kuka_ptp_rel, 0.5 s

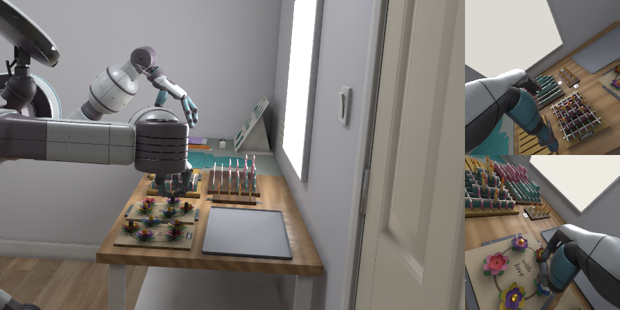R joints 128 10 -94 118 53 -78 80, 558 252 58, 0 0 -100, 84 55 0, 0, tips 24 43 133, 27 70 135, 9 56 79. L joints 23 67 58 117 79 -101 7, 501 623 242, 0 0 -100, -100 0 0, 119, tips 21 14 152, 30 -130 154, 6 -130 154. Torso joints 273. Camera 742 -1548 538, -1 98 -18, 100 2 7

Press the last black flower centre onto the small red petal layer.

R: PTP_REL {A1 -0.16, A2 -8.56, A3 -0.01, A4 0.86, A5 -0.86, A6 -5.56, A7 7.69}
L: PTP_REL {A1 0.09, A2 0.19, A3 0.01, A4 -0.02, A5 0.11, A6 -0.04, A7 0.13}
SET_torso({t1 -1.4})
